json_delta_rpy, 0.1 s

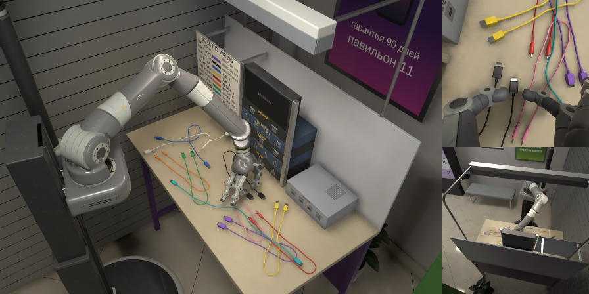R 640 1 39, 3 -38 -93, -92 -38 13, 24, tips 0 -25 158, 30 124 157, 0 23 160, -30 125 157. Camera 146 -994 1338, 25 68 -69, 94 -35 0

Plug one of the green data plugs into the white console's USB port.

{"arm": {"position": {"x": -0.4, "y": 7.6, "z": 10.2}, "rotation": {"roll": -0.7, "pitch": -0.3, "yaw": 3.0}, "grip": 0.13, "thumb": {"thumb_x": 0.0, "thumb_y": 0.0, "thumb_z": 1.0}, "index": {"index_x": 0.0, "index_y": 1.4, "index_z": -0.4}, "middle": {"middle_x": 0.0, "middle_y": 1.0, "middle_z": 1.0}, "ring": {"ring_x": 0.0, "ring_y": 0.8, "ring_z": -1.6}}}
